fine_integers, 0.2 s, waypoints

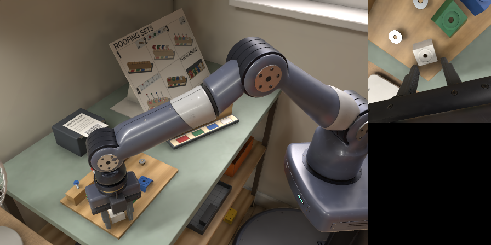R 663 149 26, 0 0 -100, -93 -37 0, 44. Base. Camera 554 616 672, -8 -79 -61, -100 9 1
66317,14850,2561,-25951,17675,79,4404,0,0,0

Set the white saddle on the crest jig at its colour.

66303,14858,2644,-25954,17677,81,2904,-6,-15,-4
